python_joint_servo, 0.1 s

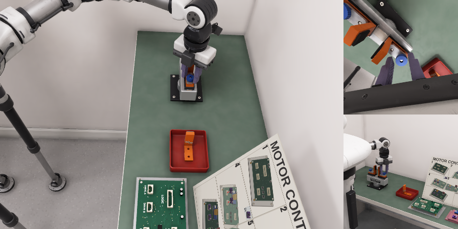R joints -57 97 85 91 82 95 -91, 779 105 125, -1 0 -100, 83 -56 0, 31. Torso joints 633. Base. Camera 682 -535 781, 5 60 -80, 100 0 6
arm.servo_j([-0.991, 1.698, 1.481, 1.581, 1.439, 1.663, -1.584])
arm.gripper.move(0.031)
torso.move(0.633)
base.move(0.000, 0.000, 0.000)

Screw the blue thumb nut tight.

arm.servo_j([-0.992, 1.723, 1.506, 1.583, 1.419, 1.641, -2.106])
